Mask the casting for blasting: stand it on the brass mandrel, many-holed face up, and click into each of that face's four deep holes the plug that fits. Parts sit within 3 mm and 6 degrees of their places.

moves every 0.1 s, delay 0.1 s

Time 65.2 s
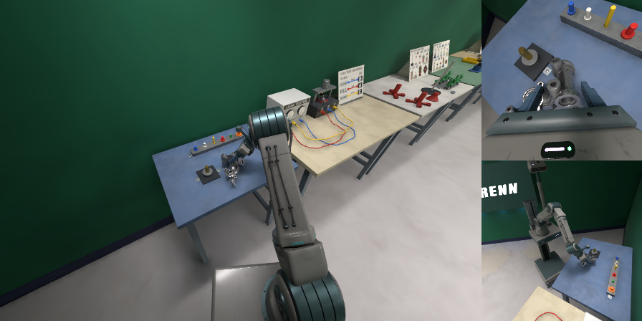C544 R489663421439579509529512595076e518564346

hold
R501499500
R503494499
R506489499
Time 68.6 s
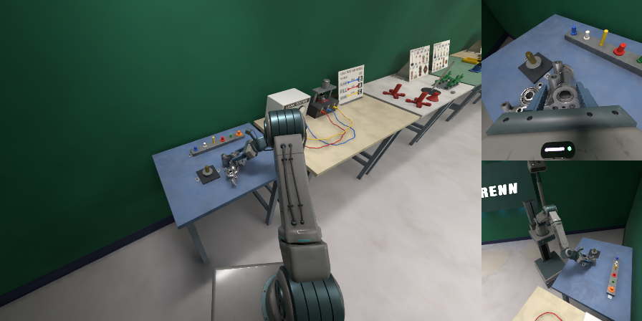C544 R491661422423562514522505597057e529566349

R500500500501500500500
hold
R498501502500500497500
R497501503498500494500
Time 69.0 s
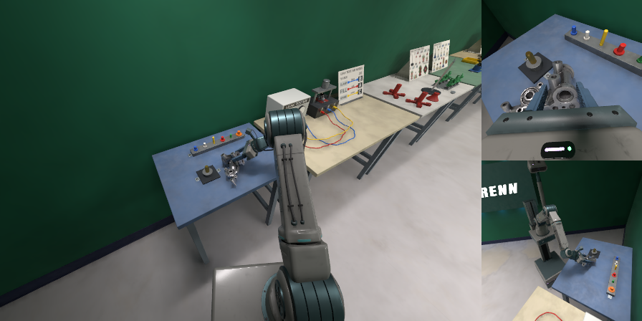C544 R491661421423562514522505597057e528566349

R495501504497500492500
R494502504496500490500
R493502504496500490500
R494502504496500491500
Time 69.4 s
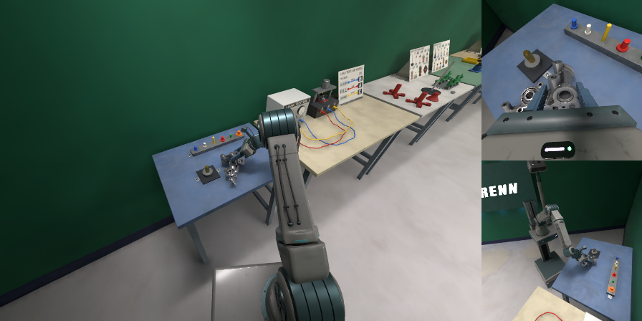C544 R489662423433573508522510597057e522567348

R495502503498501492500
R496502502499501494500
R497501502500500497500
R499501501
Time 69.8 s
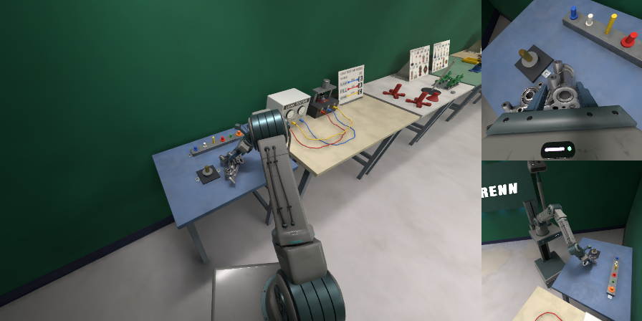C544 R488662424439579505524512596057e517568348

hold
hold
hold
R500501501502500499519
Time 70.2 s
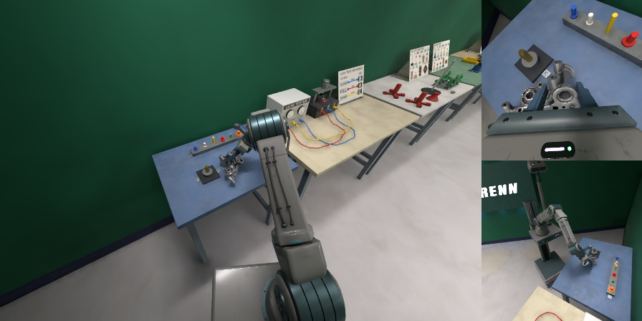C544 R487662424439579504523513596057e517568348

hold
hold
R500499500
hold
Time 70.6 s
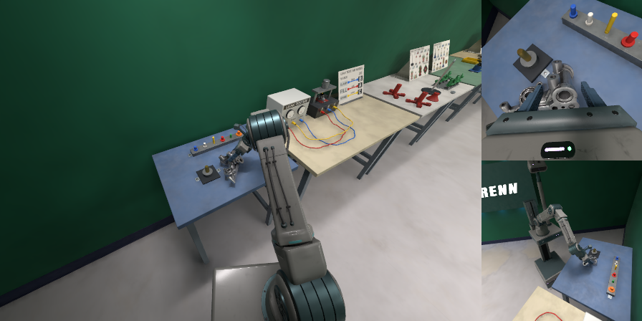C544 R488663424439579506523511597076e517568348

hold
R502496500
R507489499
R513481498499501501500
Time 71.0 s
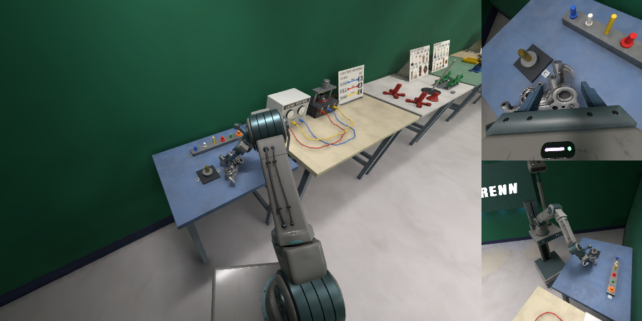C544 R489660424439579506523511597076e518566347

R517476498499502501500
R515480497498504502500
R510489495496507505500
R505498495494511507500
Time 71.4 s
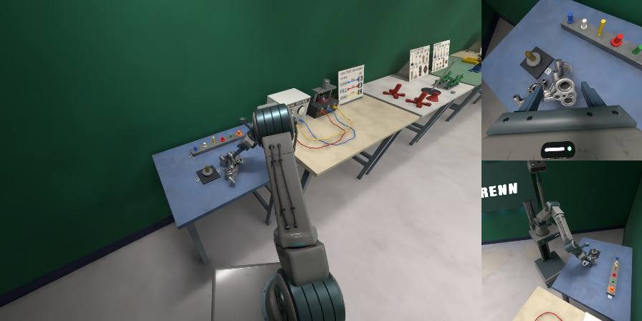C544 R495653422436576507530516594076e522561345

R504502494492514508500e505497499
R503503493492515509481e505497499
R503503493492515509500
R504503494492515509500
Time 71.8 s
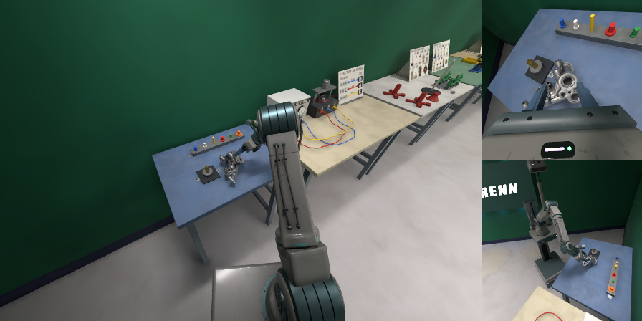C544 R496654420430570513545530584057e524560344

R504503494492515510500
R504503494492515510500
R504503494492515509500
R505503494492515509500
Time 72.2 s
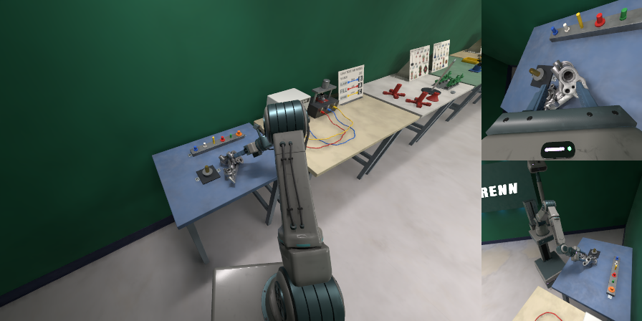C544 R498656417424561522558548566057e528558343

R504503494492515509500
R504503494492515509500
R504503494492515509500
R505504494492515510500
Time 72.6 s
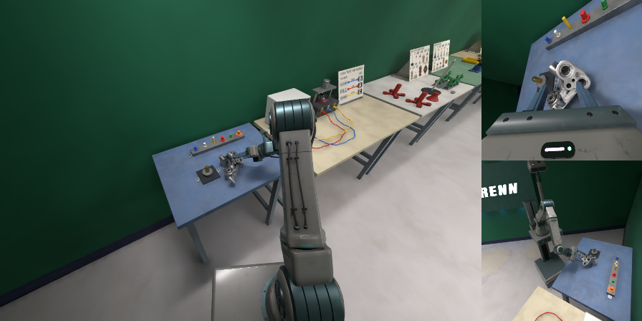C544 R499657415423555531563561549057e531557342

R505504494492515510500
R505503494492515509500e503498499
R505503494492515509500
R505503494492515509500
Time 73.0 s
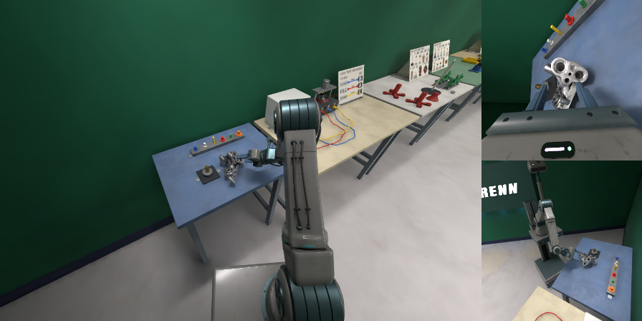C544 R502659412424548544561575524057e533556342

R506504495492515509500
R505504495492514509500
R505504494492514509500
R505503495493513508500
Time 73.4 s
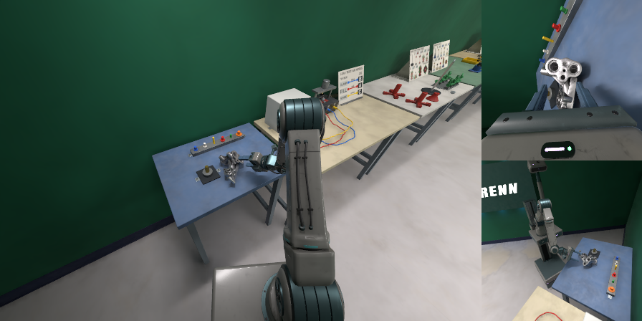C544 R504660409428544554554584502057e536555341

R504502496494510506500
R503502497496507505500
R502501498498505503500
R501501499499503501500
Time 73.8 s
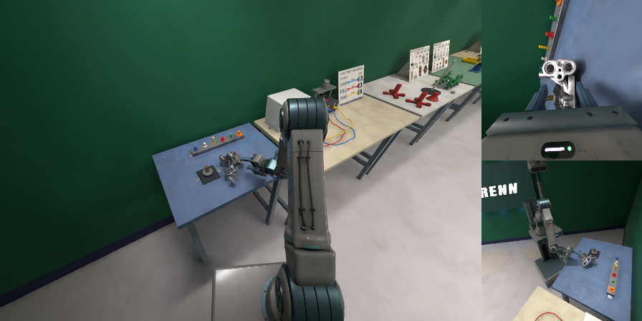C544 R505661408431543558548587493057e537555341

hold
R500500500
hold
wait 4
R494505498
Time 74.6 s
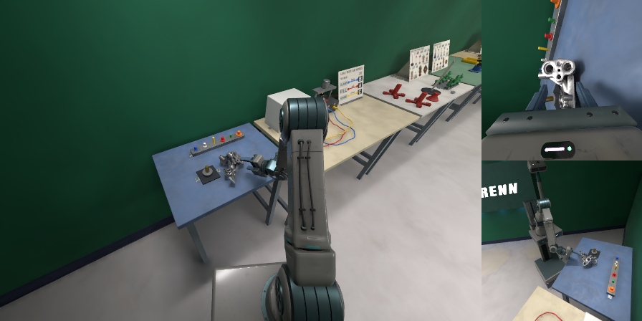C544 R505661408432543559548587492057e536555341

R487510496
R480516495
R476519497e484513509
R478517503
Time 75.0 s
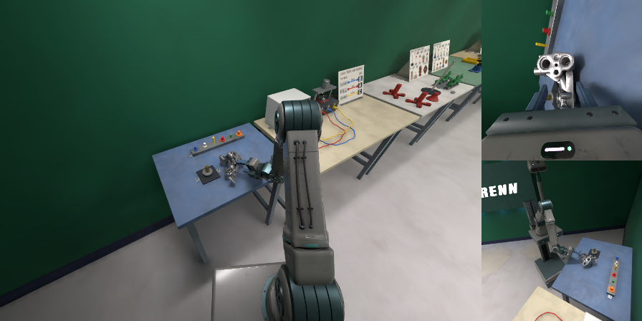C544 R498667407432543559548587492057e532559344

R481513509
R486509512
R489507511
R492504508
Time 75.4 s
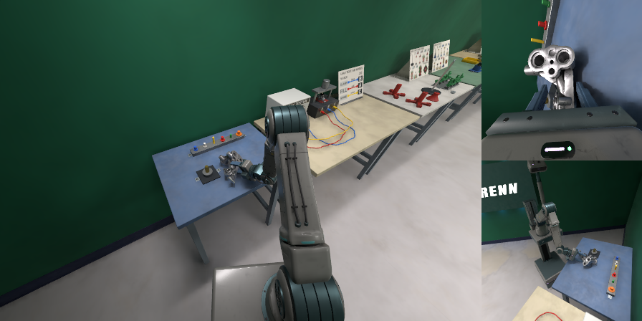C544 R491671411431543559548587492057e529563347

R495502504
R497501502
hold
hold
R499501501500500500460
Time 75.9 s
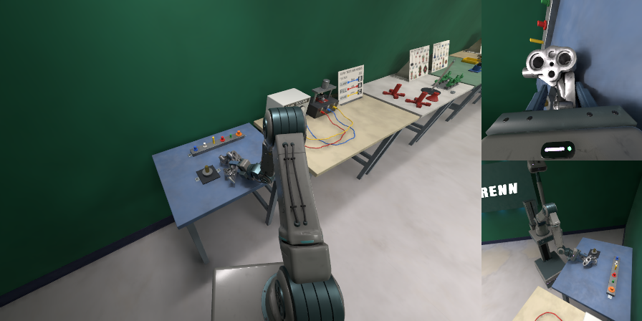C544 R490672412432544559549587492057e528564347

R499501501500500500460
R498500501500500500460
R499499500499500500490
R499499500499500500490
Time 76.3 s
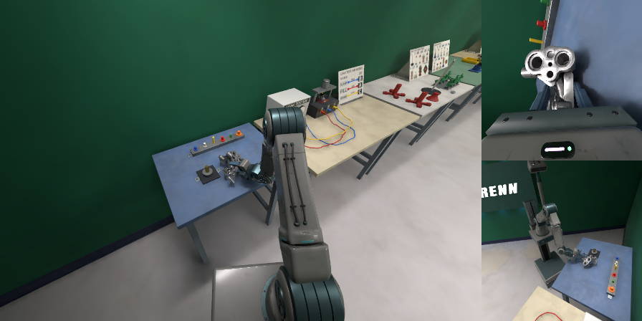C544 R490672412432544559549587492047e528564347

R500499500500500500490
hold
hold
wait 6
R500493500500499499500
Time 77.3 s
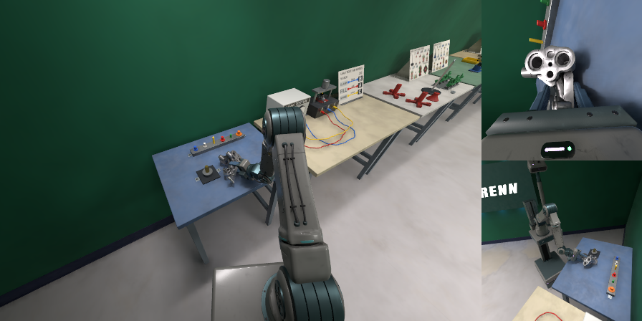C544 R490672412432544559549587492047e528564347

R499485500500498498500
R498472499502495496500
R497462497503492494500
R494464495504489492500
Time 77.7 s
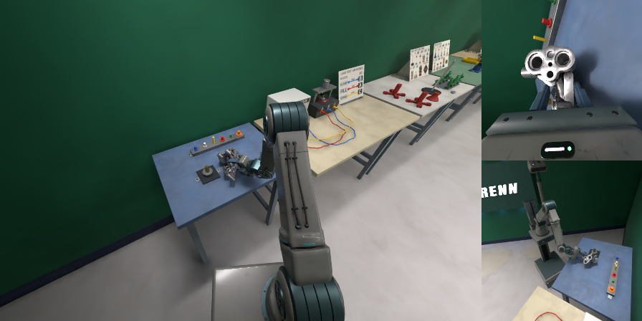C544 R489661411431549553557582498047e528556341

R491473494505487490500
R489482494505487489500
R488484494505487488500
R488486493505486488500e487489488
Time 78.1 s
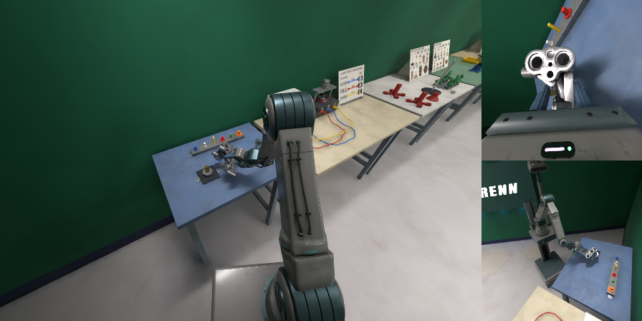C544 R484654409432559542570570516047e525548334

R489486493505486488500e487490488
R489486493505486488500
R489486493504486488500
R489486493504486488500
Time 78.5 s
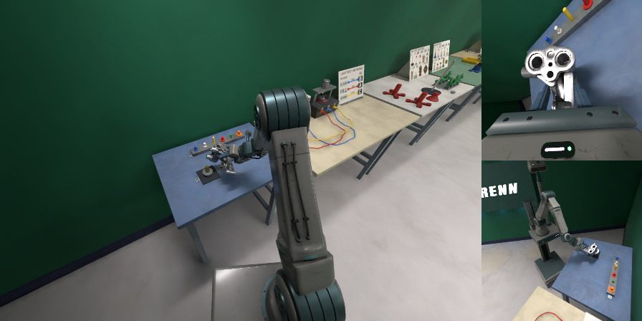C544 R480650406435569533576556533047e520544329

R489486494505486488500
R489485494505486488500
R490485494504487488500
R490486494504487489500
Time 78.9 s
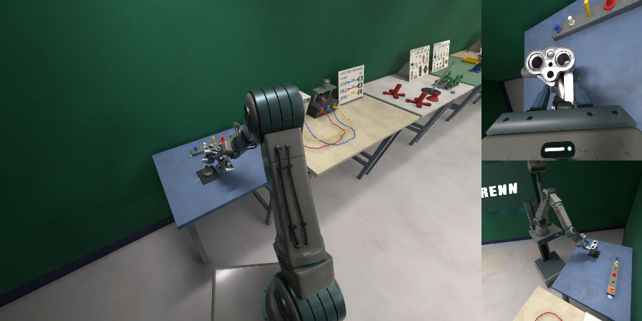C544 R475645403445580524576536553047e514541323

R491487494504488490500
R493490495503490492500
R495495497502492494500
R497500498502495496500
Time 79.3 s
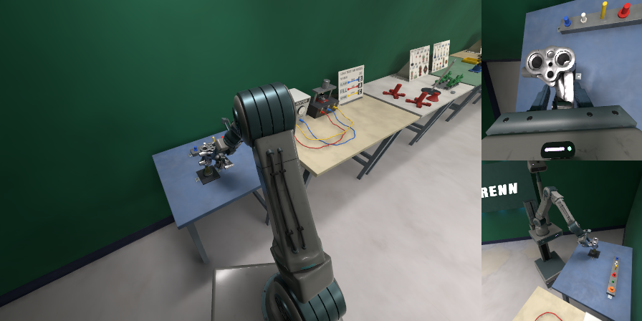C544 R472643402452585520571525565047e510540320

R499504499
R500503499
hold
R501497499
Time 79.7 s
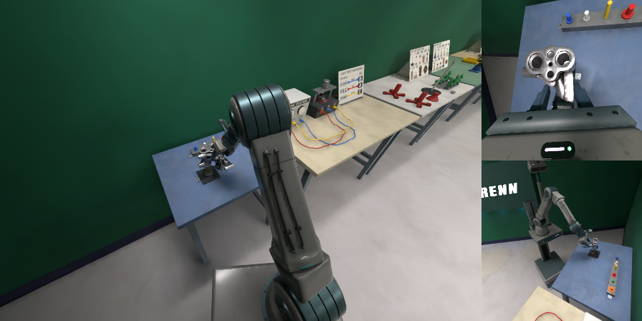C544 R471645402453586520571524566047e509541321

hold
hold
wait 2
R501502499
R501506499
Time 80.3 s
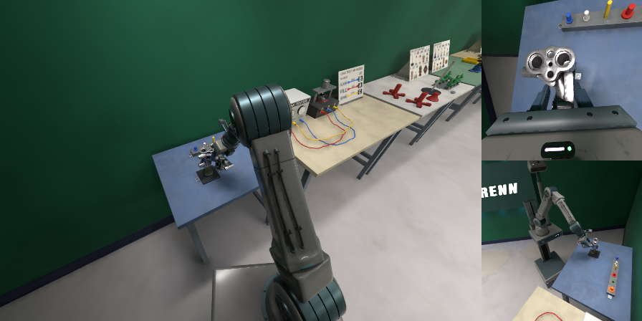C544 R472645402453586520571524566047e509541321

R500509499
R500507499
R501506499
R501506499
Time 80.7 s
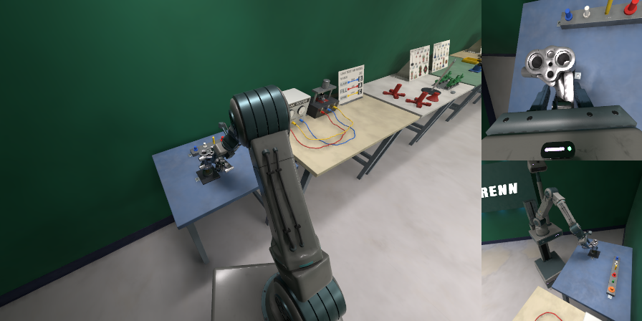C544 R472650402453586520571524566047e509543323

R501510499
R500514499
R500515499
R501514499
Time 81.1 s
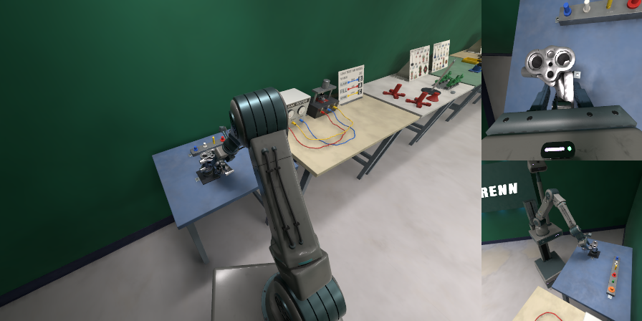C544 R472655402453586520571524566047e509545326

R501509499
R501505499
hold
hold
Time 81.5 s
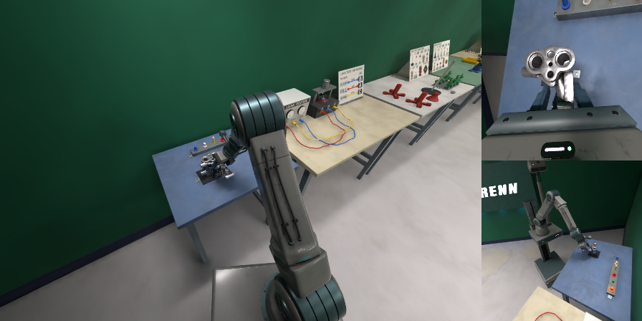C544 R472659402452585521571524566047e509547328

hold
R500502500500500499512
R500501499
hold
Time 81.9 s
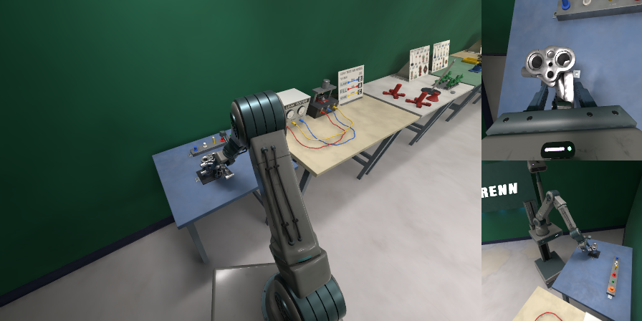C544 R472659402453586521571523566059e509547328

hold
R502496499
R506490498
R510482497
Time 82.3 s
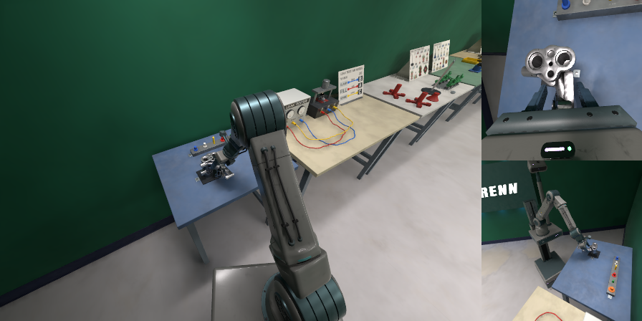C544 R473658401453586521571523566059e509546327

R513476498
R512476507502500500475
R507481521505501501500
R502487537508502502500
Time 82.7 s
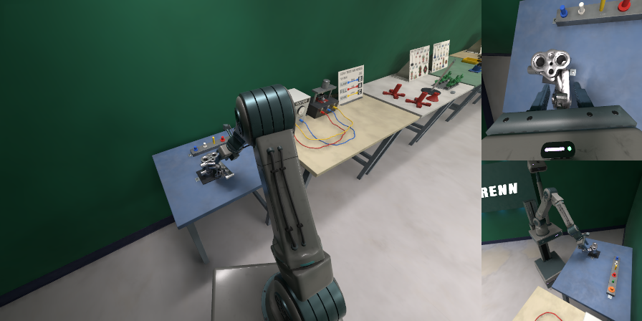C544 R477648405452585524572522566034e512542324

R499491548510503502500
R498494554511504502500
R497498556511504503500
R497503556511503503500
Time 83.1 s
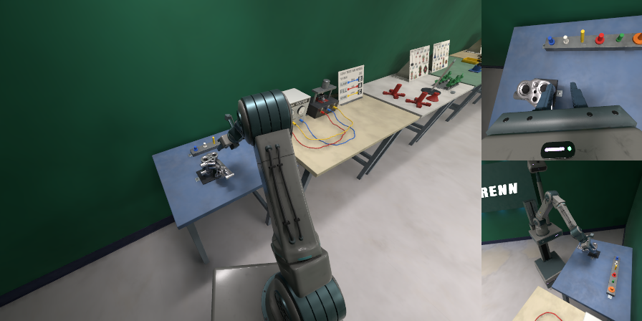C544 R476646429451578540574514565034e512549332

R497507556511503502500
R497512554512504502500
R498518552511504503500e502538528
R499521549510503503500
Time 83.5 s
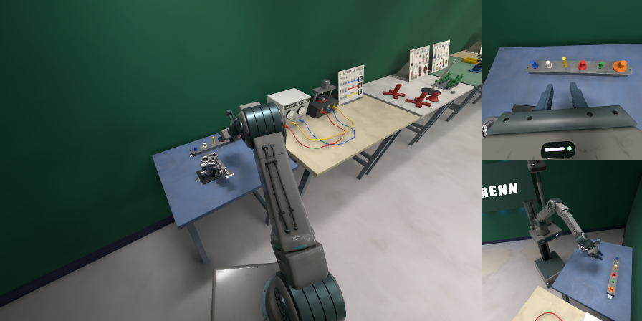C544 R475651448451570551577507564034e513564344

R499522547510503502500
R499520540509503502500
R499517532508503502500
R499512524506502501500
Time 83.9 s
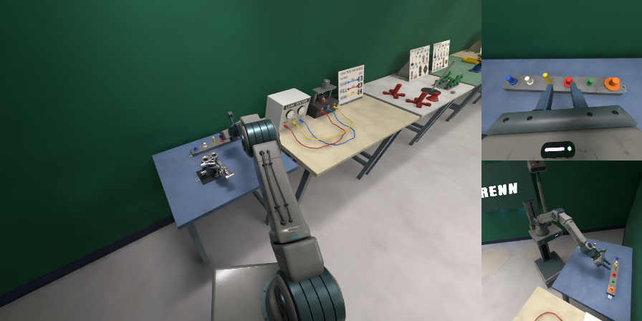C544 R474659465451562561579502561034e514580353

R499508515504501501500
R500504509
hold
hold
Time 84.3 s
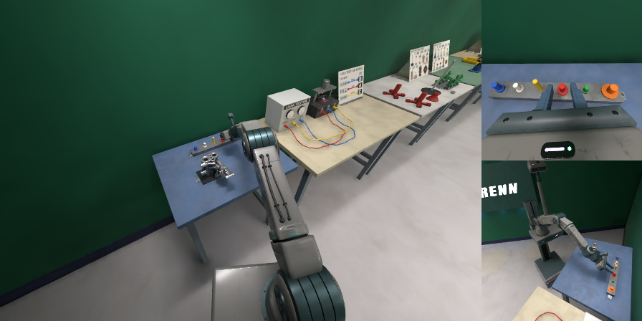C544 R474661470451560564579500561034e515586355

hold
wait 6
R500501500
hold
hold
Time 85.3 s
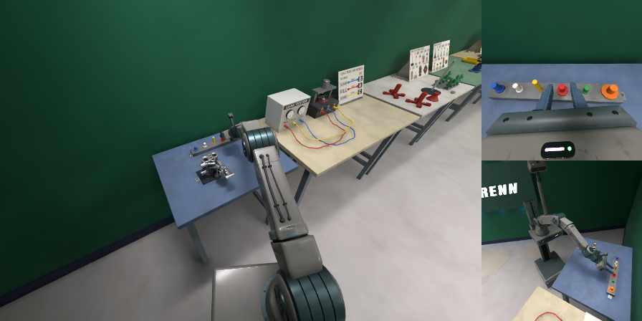C544 R474662470451560564579500561034e515586355

hold
R497506503
R494513506
R492519508
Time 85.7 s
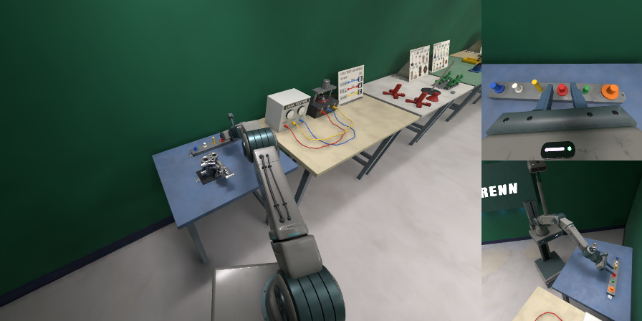C544 R473663471451560564579500561034e514590356

R493517508
R495513506
R496508504
hold
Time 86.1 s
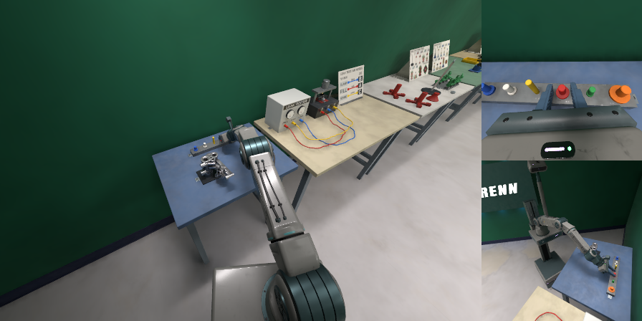C544 R471670474451560564579500561034e512598358

R499501500
hold
R500500500500500500466
hold
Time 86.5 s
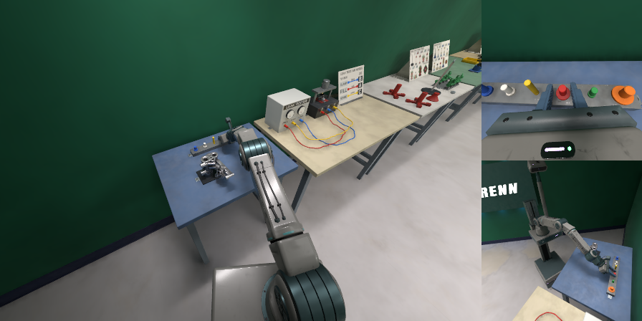C544 R470670474451560564579500561032e512598358

R500500500
hold
hold
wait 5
R500491500
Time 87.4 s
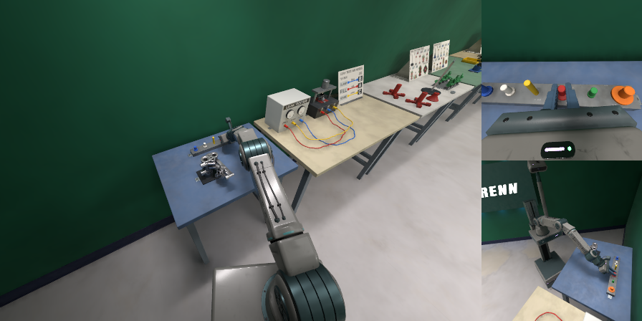C544 R470670474451560564579500561015e512598358

R500480499
R499465493500499500500
R497459485500497500500
R494462472500494500500
